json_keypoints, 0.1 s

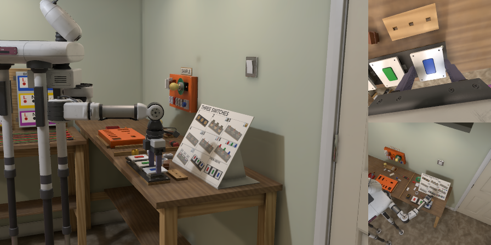R 599 -374 904, 0 0 -100, 34 -94 0, 71. Base. Camera 612 -1899 1348, 6 98 -17, 100 -6 1
{"arm": {"points": [599.3, -374.1, 1023.6, 583.6, -331.1, 903.8, 614.5, -416.4, 903.4]}, "base": [0.0, 0.0, 0.000]}

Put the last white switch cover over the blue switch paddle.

{"arm": {"points": [599.4, -374.3, 1019.6, 585.2, -335.4, 899.8, 613.0, -412.2, 899.4]}}
